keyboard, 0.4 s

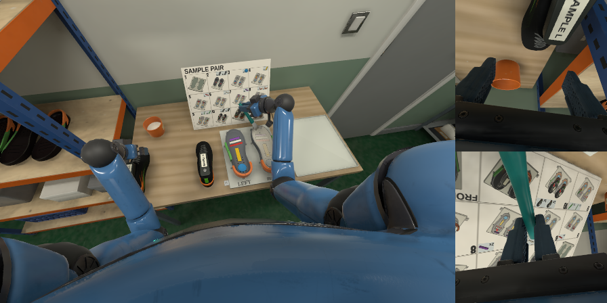R 76 567 575, -61 59 53, -62 5 -78, 15. L -382 558 314, -21 85 48, -97 -13 -20, 94. Base. Head -10 60. Camera 702, 0 87 50, 100 0 0

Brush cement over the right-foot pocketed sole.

R> d35 r19 w10 i1 e22 x14
